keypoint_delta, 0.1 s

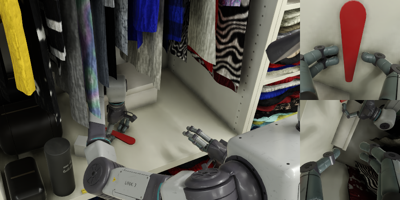R 176 820 897, -72 3 70, -34 -89 -31, 39, tips 0 -29 146, 12 27 147, -12 27 147. L -92 910 986, 0 100 0, -51 0 -86, 40, tips 0 29 130, 12 -28 130, -12 -28 130. Camera 910, 2 60 80, 100 -4 0

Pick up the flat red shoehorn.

R500500500502504501499496498i500500500m500500500 L500501499502499505497500497t500496500i500502500m500503500
